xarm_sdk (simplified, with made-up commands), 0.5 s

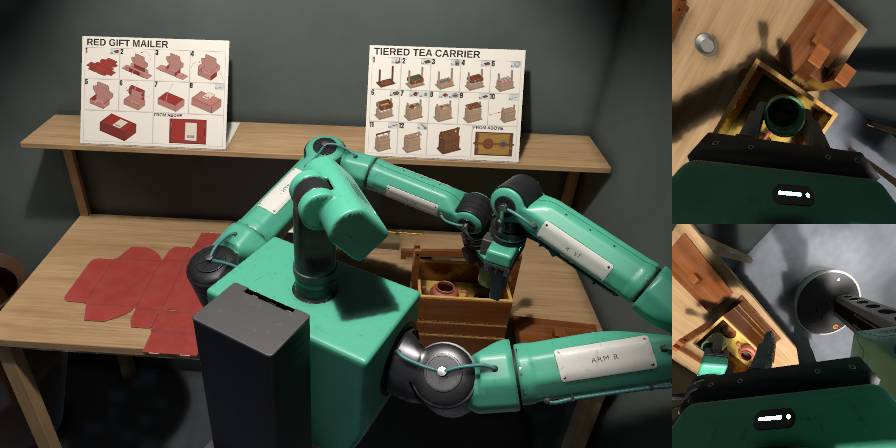R 337 -251 1138, 1 -1 -100, -100 -1 -1, 30. L 553 -181 998, 29 -23 -93, -63 -77 0, 52. Base. Camera -591 -434 1868, 72 43 -55, 52 -85 1
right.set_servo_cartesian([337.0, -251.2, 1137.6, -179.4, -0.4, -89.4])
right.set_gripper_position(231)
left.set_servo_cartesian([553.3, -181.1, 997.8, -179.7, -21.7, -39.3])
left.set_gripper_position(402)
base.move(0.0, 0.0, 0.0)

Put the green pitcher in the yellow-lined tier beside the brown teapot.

right.set_servo_cartesian([337.6, -250.2, 1137.6, -179.4, -0.5, -89.4])
left.set_servo_cartesian([552.7, -182.5, 965.0, -179.9, -21.8, -39.2])
left.set_gripper_position(327)
base.move(-0.1, 0.1, 0.0)
